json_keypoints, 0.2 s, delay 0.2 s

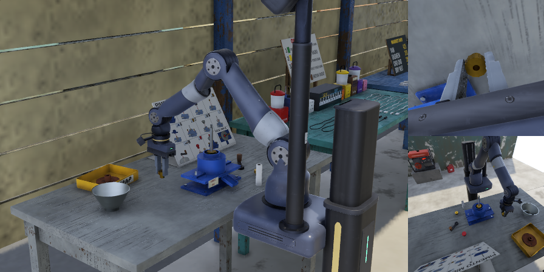R 579 60 79, 1 0 -100, 100 -5 1, 26. Base. Camera -799 1441 817, 62 -73 -29, -77 -64 -1
{"arm": {"points": [578.4, 60.1, 199.2, 556.2, 60.9, 79.0, 602.5, 58.8, 79.4]}, "base": [0.0, 0.0, 0.000]}

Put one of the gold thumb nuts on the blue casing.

{"arm": {"points": [521.0, 17.1, 256.3, 511.4, 17.6, 136.3, 532.3, 15.6, 136.4]}, "base": [0.1, 0.2, 0.000]}
